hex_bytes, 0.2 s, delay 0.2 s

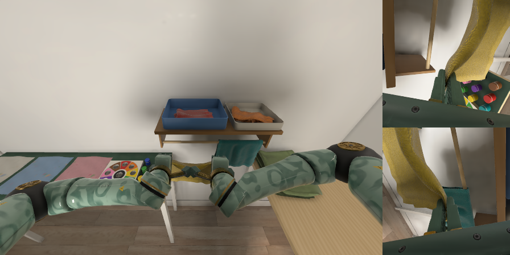R 93 409 339, 3 51 86, 4 -86 51, 5. L -90 412 350, 2 52 85, -4 85 -52, 6. Base. Head 0 34. Camera 1485, 0 57 83, 100 0 0

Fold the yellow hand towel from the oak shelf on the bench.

7AA80276C8D57D180FFFF8427F677C72882C80BF0F800800800800800
